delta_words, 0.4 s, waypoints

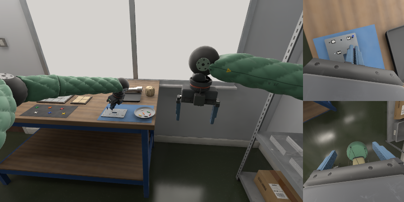R 158 321 464, 0 100 0, 98 0 -19, 110. L -263 521 882, -43 87 26, 53 1 85, 4. Camera 551, 0 47 88, 100 0 0

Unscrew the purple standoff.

R right 0 L right 1 up 1 away 3 ccw 51 close 4
